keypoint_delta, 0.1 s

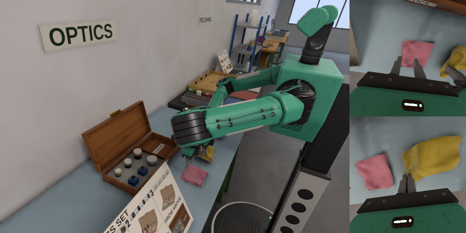R 213 758 957, -1 100 0, 46 0 89, 2. L 119 723 824, 1 100 1, 45 -1 89, 33. Base. Camera 829, 3 48 88, 100 -6 0

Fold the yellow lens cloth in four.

R508481515501499504497499496 L500500500 B500500500
